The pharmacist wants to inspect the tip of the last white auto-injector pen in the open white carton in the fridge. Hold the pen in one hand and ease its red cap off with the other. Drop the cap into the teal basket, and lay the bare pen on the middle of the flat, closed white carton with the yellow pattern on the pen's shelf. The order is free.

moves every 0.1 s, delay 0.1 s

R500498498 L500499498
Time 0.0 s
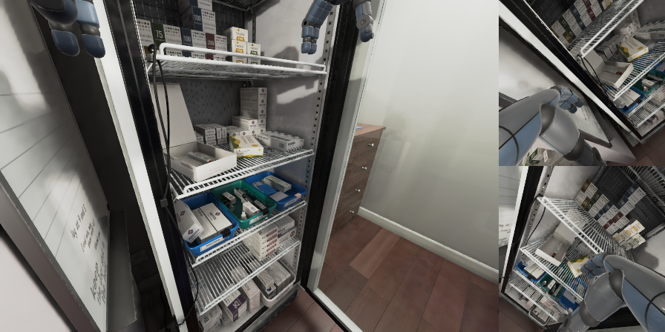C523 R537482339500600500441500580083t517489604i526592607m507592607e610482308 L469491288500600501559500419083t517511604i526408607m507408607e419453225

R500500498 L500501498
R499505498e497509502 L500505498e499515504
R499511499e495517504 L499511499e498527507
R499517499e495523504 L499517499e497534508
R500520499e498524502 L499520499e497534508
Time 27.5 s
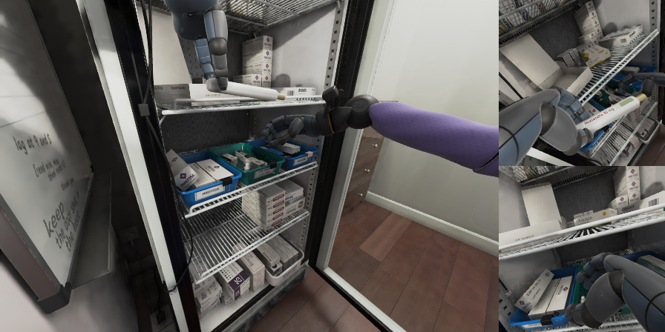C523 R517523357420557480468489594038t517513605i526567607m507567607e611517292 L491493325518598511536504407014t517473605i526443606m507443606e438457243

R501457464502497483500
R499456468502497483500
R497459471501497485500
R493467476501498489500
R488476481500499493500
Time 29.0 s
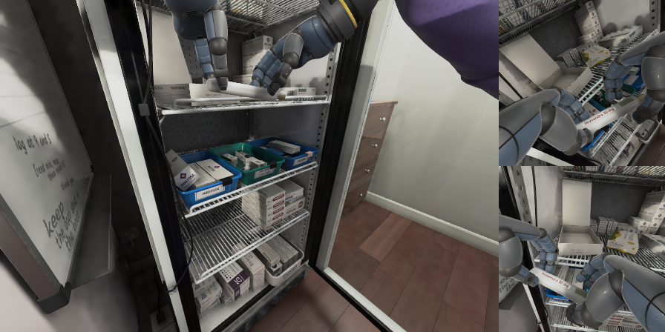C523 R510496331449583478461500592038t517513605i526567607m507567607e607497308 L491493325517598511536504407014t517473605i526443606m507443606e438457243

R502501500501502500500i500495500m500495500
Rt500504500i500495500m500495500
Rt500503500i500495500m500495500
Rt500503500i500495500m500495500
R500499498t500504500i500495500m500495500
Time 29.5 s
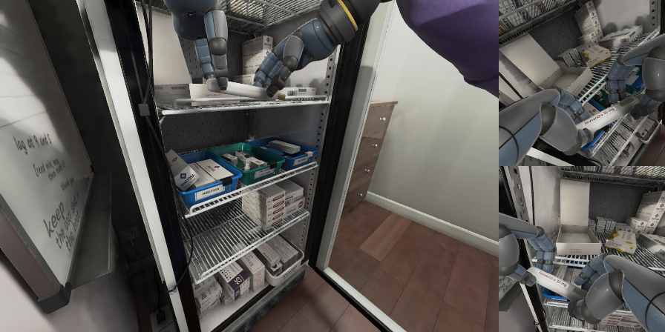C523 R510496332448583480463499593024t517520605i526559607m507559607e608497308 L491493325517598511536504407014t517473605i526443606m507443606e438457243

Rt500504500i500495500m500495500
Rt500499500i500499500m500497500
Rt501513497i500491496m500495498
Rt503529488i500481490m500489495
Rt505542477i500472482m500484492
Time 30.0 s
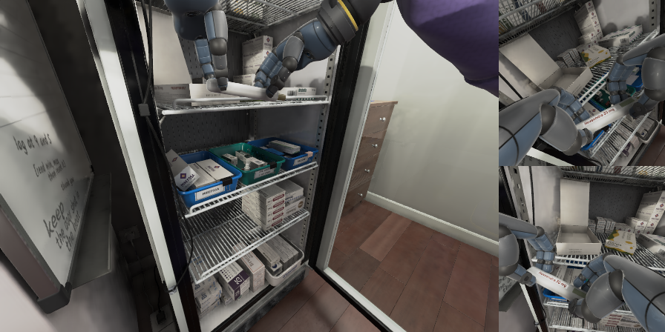C523 R510496332448583480463499593018t517522606i526555607m507555607e608497307 L491493325517598511536504407014t516473605i526443606m507443606e438457243

hold
Ri500471482m500483492
hold
hold
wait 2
R500498499 L499498498t503475490i500519491m500511496
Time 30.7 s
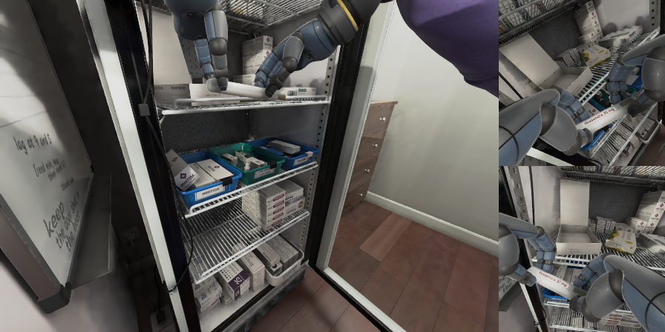C523 R510496332448583480463499593014t517525605i526554606m507554606e608497308 L491493325518598511536504407014t516473605i526444606m507443606e438457243

Lt500495499i500503499m500502499
R500498499 Lt500502500i500498500m500498500
L499497498t500503500i500496500m500496500
L498492497t500509500i500493500m500492500
R501497500 L496487495499499500500t500519500i500484500m500484500
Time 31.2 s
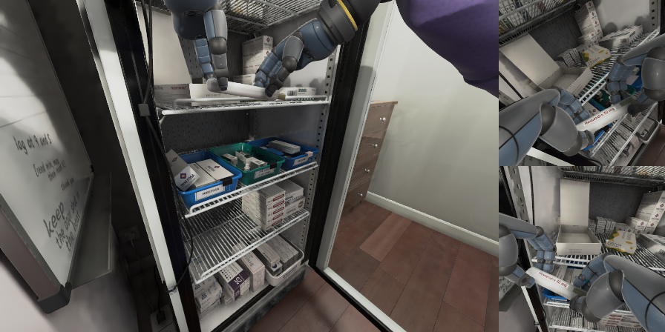C523 R510496332448583480463499593014t517524605i526554606m507554606e608497308 L491493325518598511536504407020t517476605i526441607m507441607e438457243

R502492508500504500500 L492484489498499500500t500515500i500489500m500489500
R503486518500509500500 L488485485498500500500t500509500
R505480528500513499500 L485489483498500500500t500502500e483491490
R506476536500516498500 L485493482
R505477541501518498500 L490496488
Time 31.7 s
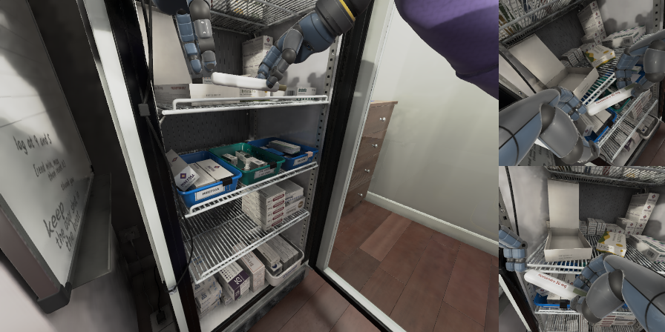C523 R512491340447583486473500596014t516525605i526554606m507554606e604496310 L486486320517598509537502407049t516492606i526427607m507427607e433452240

R503481544501518498500
R501488547501518497500
R498494548502519497500
R495499548503519498500t507540477 L500499498
R494501549504518498500
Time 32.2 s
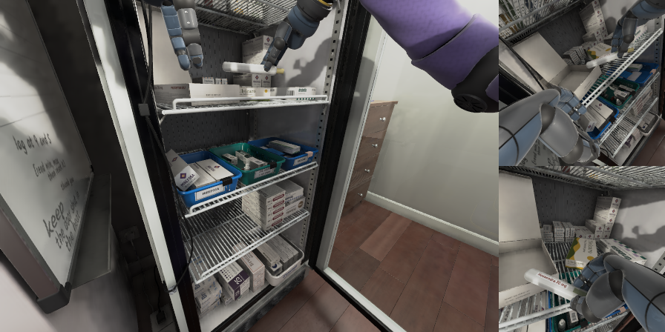C523 R513484366449586505507499600014t516525605i526554606m507554606e590493317 L483486317517598508537501407049t516492606i526428607m507428607e430451238

R494503549504518497500
R494503549504519497500
R493502549504519497500
R494502548504518497500
R494502543503517497500
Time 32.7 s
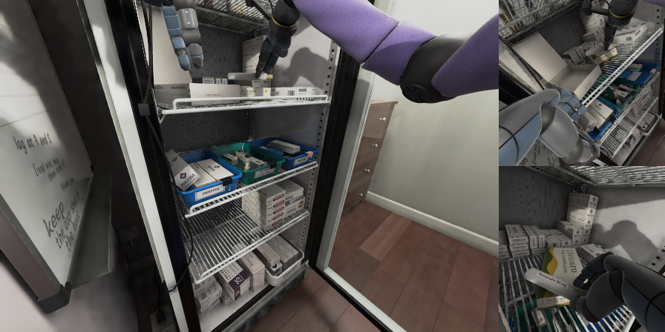C523 R510485394458587526540493591014t517525605i526554606m507554606e572489322 L484486317517598508537501407049t516492606i526428607m507428607e430451238

R495502537502516497500
R496500528501513497500
R497500520501510497500
R498499510501506498500
R499499502
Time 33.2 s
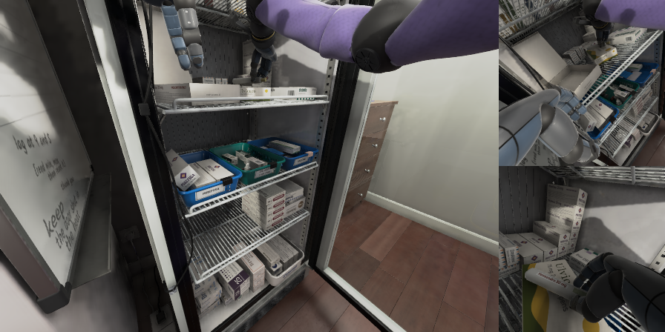C523 R508487412470588536561489578014t517525605i526554606m507554606e551478322 L484486317517598508537501407049t516492606i526428607m507428607e430451238

hold
hold
hold
hold
R500498497
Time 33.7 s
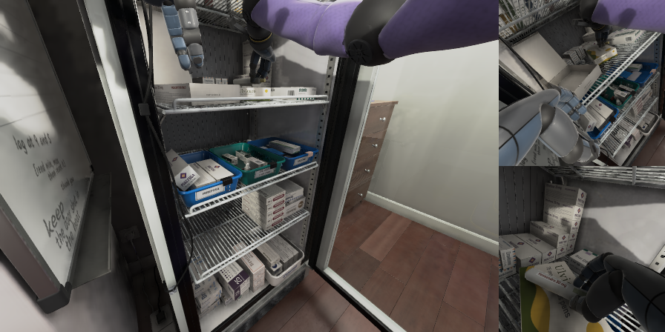C523 R508487415473589538564487576014t517525605i526554606m507554606e549477322 L484486317517598508537501407049t516492606i526428607m507428607e430451238

R500498496
hold
hold
hold
R500499498
R500500498499500500500
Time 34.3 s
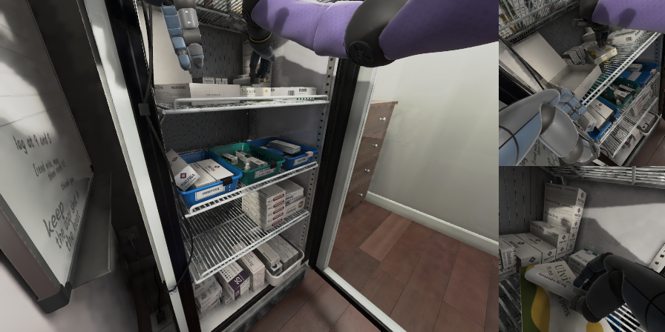C523 R508487414473589538564487576014t517525605i526554606m507554606e549477322 L484486317517598508537501407049t516492606i526428607m507428607e430451238

R499502498498500500500
R499502498497500500500
R499503497497500500500
R500503497
R501504498
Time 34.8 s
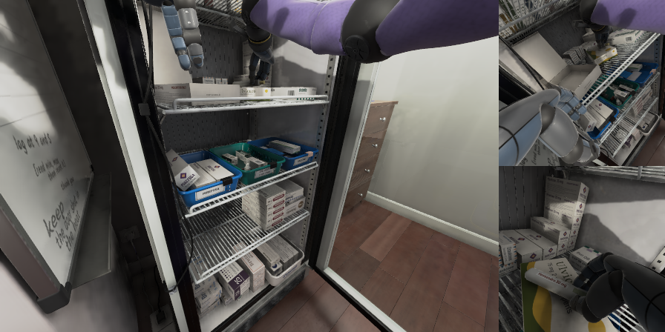C523 R508489414473590534564490577014t517525605i526554606m507554606e547476322 L484486317517598508537501407049t516492606i526428607m507428607e430451238

R501504498
R501504498
R500498498
hold
hold
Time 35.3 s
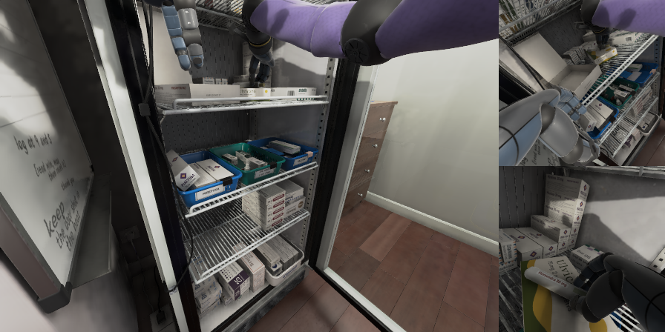C523 R507490415472590534564491577014t517525605i526554606m507554606e547476322 L484486317517598508537501407049t516492606i526428607m507428607e430452238

hold
hold
hold
R501498497t503523492i500484493m500491497
R501498496t501500500i500500501m500500501
Rt500498500i500502500m500502500
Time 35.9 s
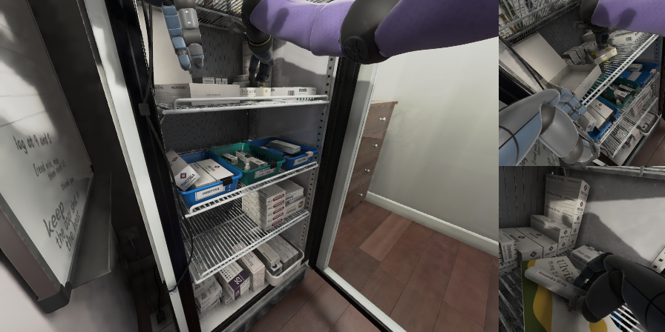C523 R508490414472590534564491577015t517524605i526554606m507554606e547476322 L484486317517598508537501407049t516492606i526428607m507428607e430451238

R501498497t500496499i500504499m500504499
Rt500491500i500510499m500510499
Rt499486500i500515499m500513500
R502493496501500500500t499491500i500510500m500509500
R505489493503500501500t500496500i500504500
